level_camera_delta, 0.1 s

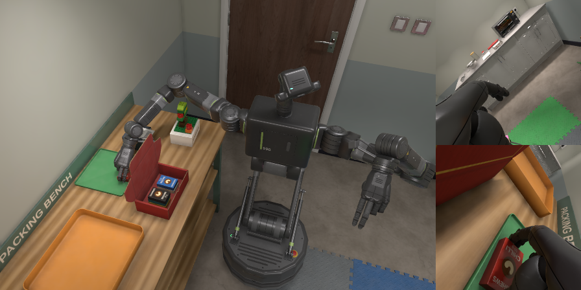R -419 1289 1106, -20 98 3, -21 -1 -98, 79, tips 15 2 125, 24 96 126, 6 96 125, -10 40 63, -21 39 57. L 457 893 618, -8 98 -20, 45 21 87, 96, tips 15 12 123, 24 -106 124, 6 -106 125, -10 -40 66, -21 -39 60. Base. Camera 1311, 1 70 71, 100 -2 0

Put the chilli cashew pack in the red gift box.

R500500500500500500485t500511501i499494501m500493500r500500498l500500499 L500500500500500500500t500500500r500500500l500500500 B500500500
